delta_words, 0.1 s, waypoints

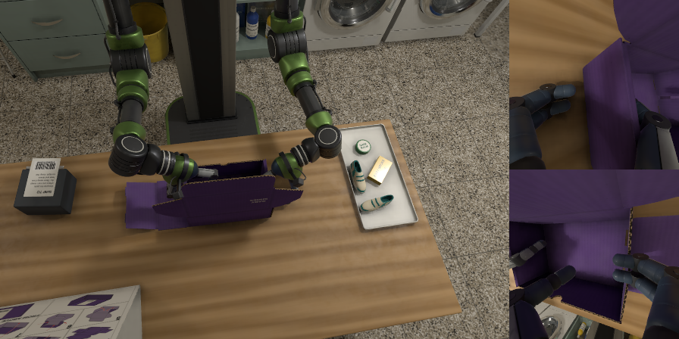R -98 930 360, 38 91 -14, -91 35 -22, 47, tips 0 -33 129, 12 32 130, -12 32 130. L 95 983 362, -41 72 -56, -89 -46 6, 62, tips 0 44 149, 12 -32 131, -12 -38 130. Base. Camera 1010, 5 91 42, 100 -6 0

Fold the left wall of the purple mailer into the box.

R right 2 down 11 tipaway 1 tipright 1 open 5t500500499i500507504m500503501 L right 2 up 3 away 3 tipaway 2 close 10t500492498i500500500m500506501 B500500501
